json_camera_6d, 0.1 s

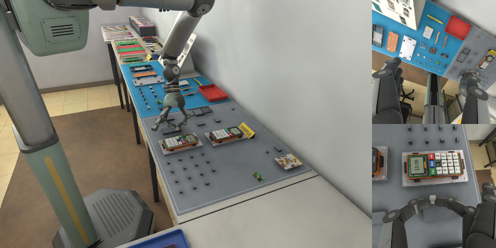R -39 16 918, 9 100 3, -94 9 -33, 6, tips 0 -15 129, 23 95 135, 0 9 130, -23 96 135. L -59 -543 1032, 0 83 56, 65 43 -63, 126, tips 0 76 145, 23 -74 147, 0 -74 147, -23 -74 147. Base. Camera 557, 0 -83 -56
{"right": {"position": [-0.039, 0.016, 0.918], "rotation": [0.327, 0.002, -0.945, -0.941, 0.092, -0.325], "gripper": 0.006, "thumb": [0.000, -0.015, 0.129], "index": [0.023, 0.095, 0.135], "middle": [0.000, 0.009, 0.130], "ring": [-0.023, 0.096, 0.135]}, "left": {"position": [-0.059, -0.543, 1.032], "rotation": [0.760, -0.361, 0.541, 0.650, 0.426, -0.629], "gripper": 0.126, "thumb": [0.000, 0.076, 0.145], "index": [0.023, -0.074, 0.147], "middle": [0.000, -0.074, 0.147], "ring": [-0.023, -0.074, 0.147]}, "base": [0.000, 0.000, 0.000]}

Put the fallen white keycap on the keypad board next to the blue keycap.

{"right": {"position": [-0.044, 0.013, 0.917], "rotation": [0.267, 0.187, -0.945, -0.964, 0.051, -0.262], "gripper": 0.002, "thumb": [0.000, -0.014, 0.128], "index": [0.023, 0.096, 0.135], "middle": [0.000, 0.007, 0.129], "ring": [-0.023, 0.099, 0.133]}, "left": {"position": [-0.059, -0.543, 1.032], "rotation": [0.760, -0.362, 0.540, 0.650, 0.427, -0.628], "gripper": 0.126, "thumb": [0.000, 0.076, 0.145], "index": [0.023, -0.074, 0.147], "middle": [0.000, -0.074, 0.147], "ring": [-0.023, -0.074, 0.147]}, "base": [0.000, 0.000, 0.001]}
